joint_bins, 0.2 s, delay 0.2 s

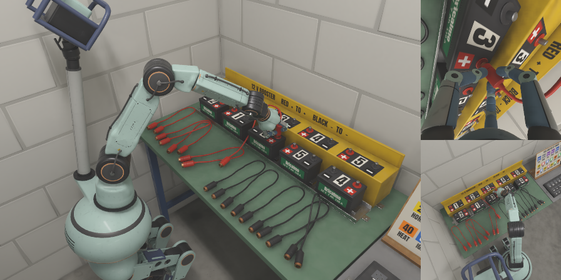R joints 29 18 92 48 33 -60, 599 -224 144, 63 4 -78, 78 -4 63, 20, tips 0 -15 144, 16 10 145, -17 10 145. Torso joints 126. Base. Camera -265 -962 949, 46 65 -61, 79 -61 -5

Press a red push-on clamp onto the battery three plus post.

128 129 129 130 127 126 9 128 134 124 132 124 131 124 125 130 128 128 128 128
